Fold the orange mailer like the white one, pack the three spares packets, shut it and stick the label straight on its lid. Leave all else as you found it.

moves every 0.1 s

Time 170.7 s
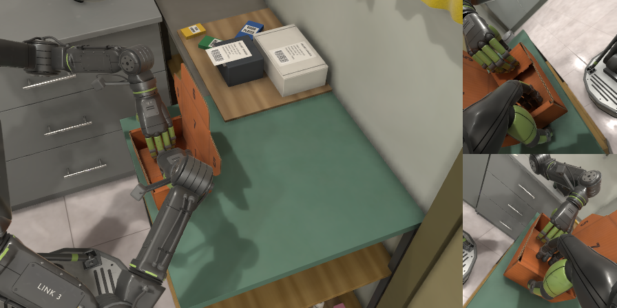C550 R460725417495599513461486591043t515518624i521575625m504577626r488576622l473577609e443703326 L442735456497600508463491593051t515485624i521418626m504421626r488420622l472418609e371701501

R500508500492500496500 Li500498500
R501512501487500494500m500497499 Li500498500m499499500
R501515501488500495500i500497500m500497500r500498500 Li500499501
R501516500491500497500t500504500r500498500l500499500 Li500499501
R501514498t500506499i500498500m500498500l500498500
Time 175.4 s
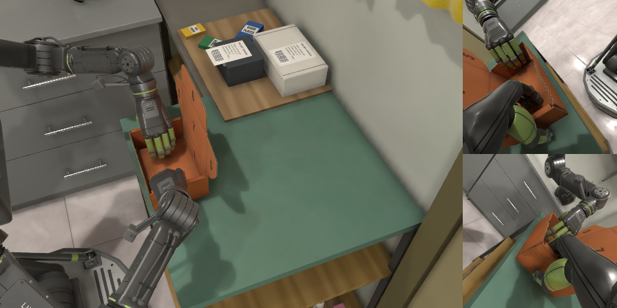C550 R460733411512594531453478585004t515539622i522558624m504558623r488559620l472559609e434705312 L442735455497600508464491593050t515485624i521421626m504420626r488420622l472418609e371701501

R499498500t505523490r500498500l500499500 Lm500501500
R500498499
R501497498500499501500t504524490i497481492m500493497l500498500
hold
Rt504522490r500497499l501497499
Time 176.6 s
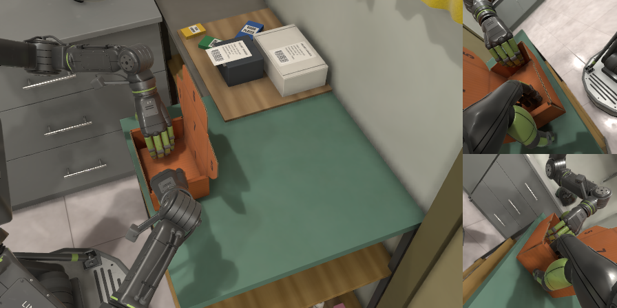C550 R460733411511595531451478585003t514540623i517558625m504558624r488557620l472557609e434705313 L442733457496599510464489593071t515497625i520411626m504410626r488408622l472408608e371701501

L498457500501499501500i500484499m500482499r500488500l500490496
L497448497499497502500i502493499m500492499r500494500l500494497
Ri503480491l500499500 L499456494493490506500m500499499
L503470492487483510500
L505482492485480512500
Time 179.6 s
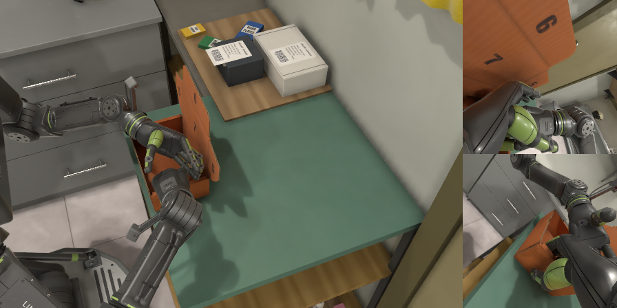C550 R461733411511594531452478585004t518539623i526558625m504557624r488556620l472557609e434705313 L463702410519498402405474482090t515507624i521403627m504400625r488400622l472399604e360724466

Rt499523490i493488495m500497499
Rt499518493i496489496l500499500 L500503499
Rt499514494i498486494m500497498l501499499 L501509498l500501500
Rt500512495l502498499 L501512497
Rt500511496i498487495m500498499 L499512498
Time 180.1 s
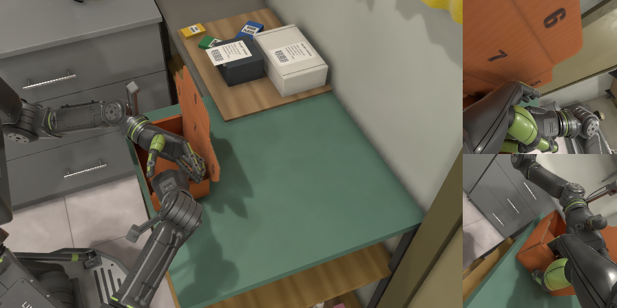C550 R461733411511594531452478585004t516539623i523558625m504558624r488557620l473556609e434705312 L464706409520499402405475481090t515507624i521403627m504400625r488400622l475401605e360724465

Ri498488496r500499500 L498512498
R499502499t500511496i498489496m500499500 L498511499l496498499
R499503499 L498511499
R499503500t500510497 L498514500l494498499
L498516500l492495498
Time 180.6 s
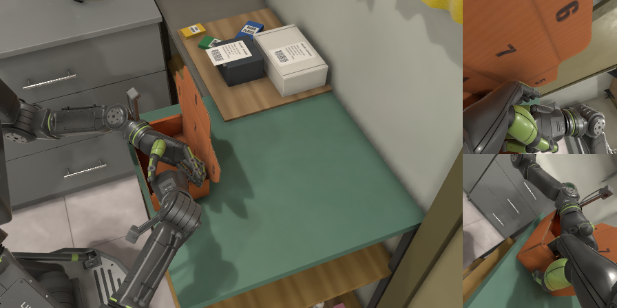C550 R461733411511594531452478585005t515539623i521558625m504558624r487557621l473556609e434705312 L464710410520498402404477481090t515507624i521403627m504400625r490399622l481404606e359724465

R500503500 L498518501r498500500
L498519501r498501500
Ll486493498
Ll484493498
Rm500499500r500498499 Lr498503501l481490497
R500503500 Lr497503501l480490497
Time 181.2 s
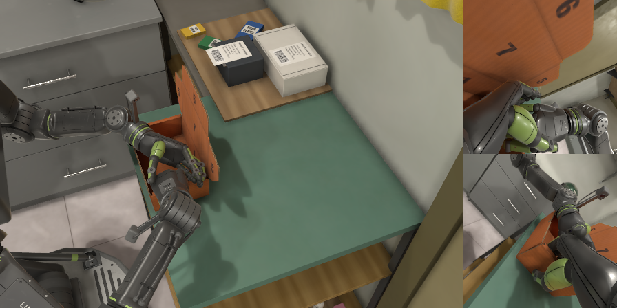C550 R461733411511594531452478585005t515539623i521559625m504558624r487557621l472557609e434705313 L464711410520499402404479481090t515507624i521403627m504400625r489397621l485406606e358724466

Rt501507498i499492497r500499499 Lr497504501l478488495
Rt501505498i500494498m500501500l500499500 Lr497504501l477487494
Rt501504499r501500500 Lr497505501l476487494
Rt501503499i500495498r500501500l501500500 Ll474486493
Rt501502500m500499500 Lr497507502l473486493
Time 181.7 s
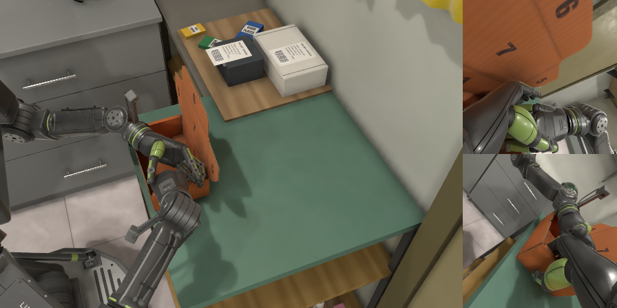C550 R460733411512594531452478585006t515538623i522559625m504559625r488558620l472557609e434705313 L463711410520499402404480481090t515507624i521403627m504400625r488396621l484405606e358724466

Rr500501501 Ll472485491
Rt501502500i499494498r500501501 Lr498508502l472485491
Lr499509502l472485491
R502500501500500500500 Lr500510502
Rt501501500i500495499 Lr500511502l472485490
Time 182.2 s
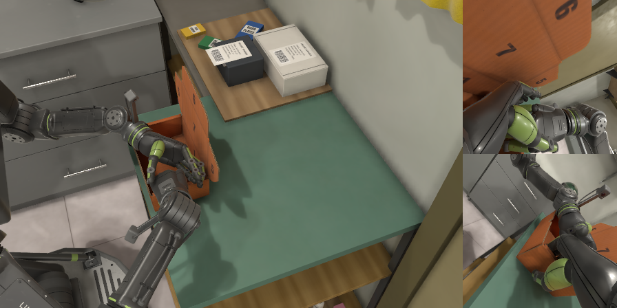C550 R461733411512594531452478585006t515538623i521559625m504559625r487559621l472557609e434705313 L463710410520499402404480481090t515507624i521403627m504400625r486396621l482404606e358724466

Rt501503500i500494499
Lr501512502l472484490
Rt500502500i500496499 L500512500t500494500i500502498m500506500r501509501l482497500
Rt500500499i500500499 L500502500i500504498r501508501l488501501
Rt500498500i500502500m500502500r500502500l500502500 L500490499t500495500i500505498m500505500l490501502
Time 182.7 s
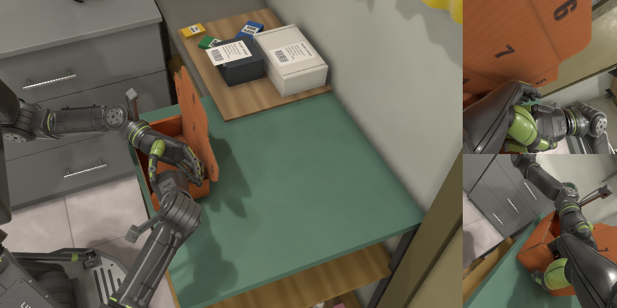C550 R461733411512594531452478585007t515537624i521560625m504559625r487559621l473557609e434705313 L464710410520500402404478481080t515501624i521407625m504405625r488400621l479405607e358724466

R501501500t500496500i500504500m500504500r500504500l500503500 L499480498t500497500m500504500r500507501
Rt500491500i500508500m500508500r500509500l498510500 L495475504t500494500i500501500r500506500
Rt500479500i500519499m500519500r500515500l499520500 L488477519t500498500l499502501
Rt500472501i500526500m500524501r500526500l499534498 L483483534500500501500
Rm500519501l500522499 L480487541503500500500
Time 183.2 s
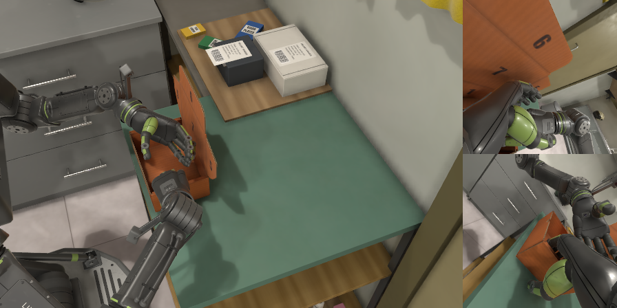C550 R461734411512594531452478585056t515512625i521584626m504582626r487582622l471588609e434705312 L459699420520500402405474481074t515497624i521409625m504408625r488408621l472406608e357723472

R498494500t500488500m500511500r500513500l502508499 L477489543508500500500
R497482498500500501500l501499500 L475491546515500499500
R496470497 L475493546522501499500
R496464496t500499500 L476495542526501499500
R497463494 L477497538528501498500
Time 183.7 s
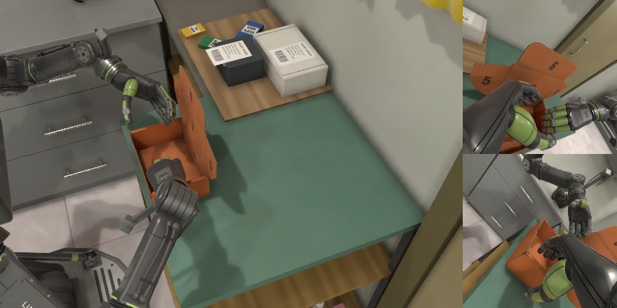C550 R460721409511594531452477585070t515505625i521589626m504589625r487590622l473590608e437702311 L446697444520535408405484474074t515498624i521409625m504408625r488408621l472406608e346711494

R497464490500502501500l500500501 L478499536528501498500
R498468482499506502500 L478499536528501499500
R498477468499512505500 L478499535528500499500
R499486457498516507500l500501500 L477498536528500499500e477469520
R499491451498518508500 L477497539528498500500
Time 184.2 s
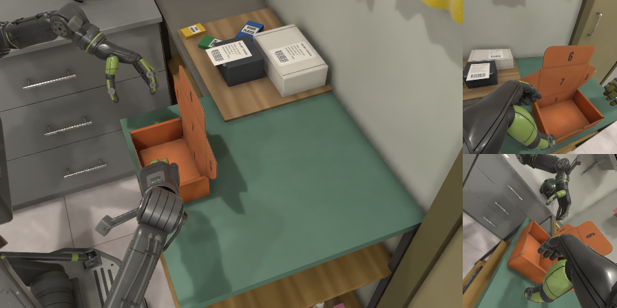C550 R459708394509596528472476593070t515504625i521589626m504589625r487590622l473591609e435693298 L435698466521576439405502470074t515498624i521409625m504408625r488408621l472406608e335694510

R500494451498518507500 L478495542526495502500
R500495453498518507500 L479493546523490504500
R500496457498517507500e471448457 L481491547519487504500
R500496466498513506500 L485491539514488504500
R500497474498510505500e479476482 L489493532510489504500
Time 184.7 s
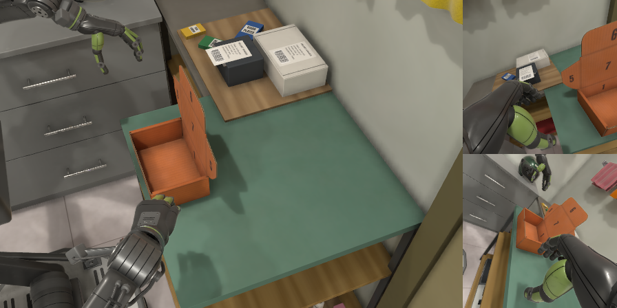C550 R459705371505597523504477597070t515504625i521589626m504589625r487590622l473591609e419670274 L425695491523594475411510455074t515498624i521409625m504408625r488408621l472406608e323678515

R501497476498509504500e475507492 L492494529508490503500
R501498478498509503500e475521498 L491493532509489503500
R501499487 L487489542512485505500
L483487551515481506500
R501500499 L483487555517480506500
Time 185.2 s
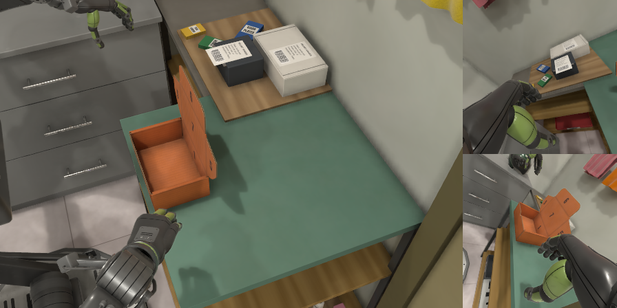C550 R459704363504598521514478597070t515504625i521589626m504589625r487590622l473591609e410674272 L418689514519598503426516435074t515498624i521409625m504408625r488408621l472406608e321674516

L486489549515483505500
L492494528508490503500
hold
L500500500
hold
hold
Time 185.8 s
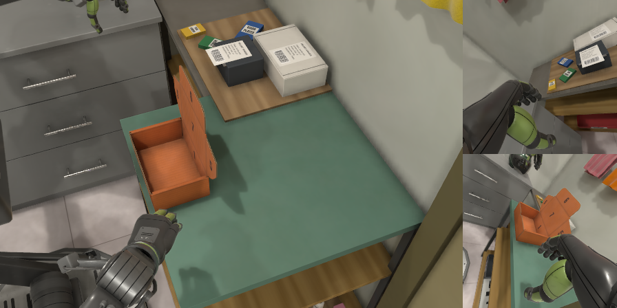C550 R459705363504598521514479597070t515504625i521589626m504589625r487590622l473591609e410675272 L415687525515598515434521428074t515498624i521409625m504408625r488408621l472406608e321671517

hold
L501500500
hold
L501500500
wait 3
Le503508498
Le509521495
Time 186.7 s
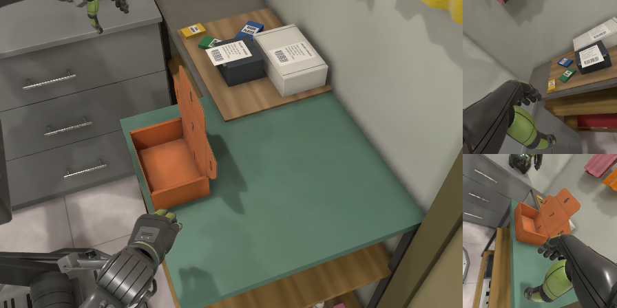C550 R459704363504598521514479597070t515504625i521589626m504589625r487590622l473591609e410674272 L415687525514598515434521428074t515498624i521409625m504408625r488408621l472406608e321672517

Le514532492
Le517535490
Le520534489
Le522534487
Le525533485
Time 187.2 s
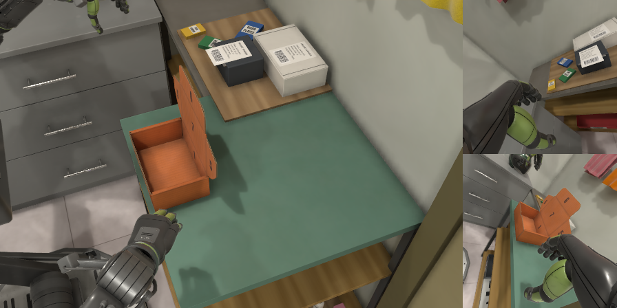C550 R459705363504598521514479597070t515504625i521589626m504589625r487590622l473591609e410675272 L415688525515598515434521428074t515498624i521409625m504408625r488408621l472406608e331690511

Le526530484
Le527527483
Le519517488
hold
L500499500
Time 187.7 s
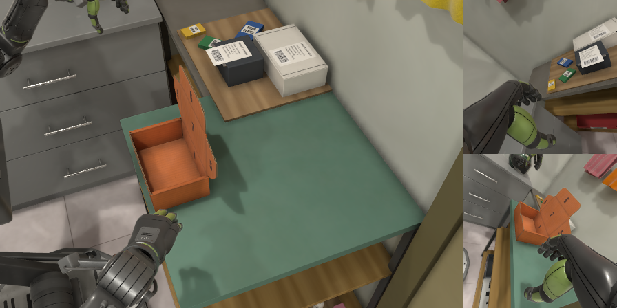C550 R459705363504598521514479597070t515504625i521589626m504589625r487590622l473591609e410674272 L415688525515598515434521428074t515498624i521409625m504408625r488408621l472406608e341702504

hold
hold
hold
B500505493
B499514481
B499524466
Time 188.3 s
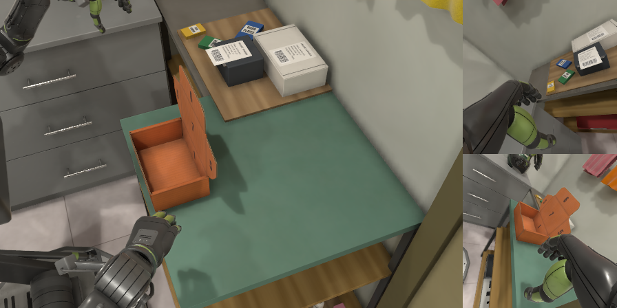C550 R457705362504598521516478596070t515504625i521589626m504589625r487590622l473591609e406674273 L418687525515598515432521430074t515498624i521409625m504408625r488408621l472406608e343702507

L498502504500500500500 B499534453
R498498504500500500500 B499542442
B500547435
B500550430
B500552428
